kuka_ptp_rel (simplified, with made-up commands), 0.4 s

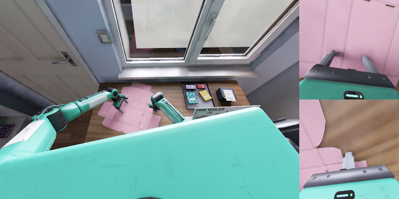R joints 7 9 -27 85 10 -88 55, 475 -145 17, 0 0 -100, -48 -88 0, 0. L joints 49 23 -87 62 79 -58 -82, 566 120 18, -14 -24 -96, -88 48 1, 90. Torso joints 851. Base. Head -12 60. Camera 120 -14 864, 48 -10 -87, -21 -98 0

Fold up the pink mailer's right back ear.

R: PTP_REL {A1 0.26, A2 -0.28, A3 -0.06, A4 -1.62, A5 -0.06, A6 1.10, A7 -0.20}
R: GRIP(0.1)
L: PTP_REL {A1 -0.54, A2 -1.23, A3 0.32, A4 -2.76, A5 0.49, A6 0.35, A7 -1.78}
